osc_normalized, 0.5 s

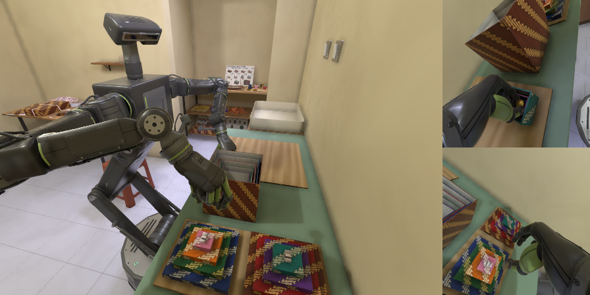R 454 -383 238, -1 0 -100, 100 0 -1, 38, tips 15 20 124, 24 74 126, 6 73 125, -10 40 66, -22 39 60. L 374 92 44, -1 -3 -100, -72 70 -1, 5, tips 15 -33 124, 16 -62 126, 7 -44 74, -10 -40 66, -21 -39 59. Base. Camera 574 -729 581, -22 85 -47, 97 25 0

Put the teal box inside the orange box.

[0.000, 0.000, 0.000, 0.000, 0.000, 0.000, 0.21, 0.000, 0.000, 0.000, 0.000, 0.000, 0.000, 0.000, 0.000, 0.000, 0.000, 0.000, 0.000, 0.000, 0.000, 0.000, 0.000, -0.002, 0.059, 0.000, 0.000, 0.000, 0.89, -0.007, -0.001, 0.007, 0.000, 0.006, -0.002, 0.000, 0.000, 0.000, 0.000, 0.000, 0.000, 0.000, 0.000, 0.000, 0.000, 0.000, 0.000]
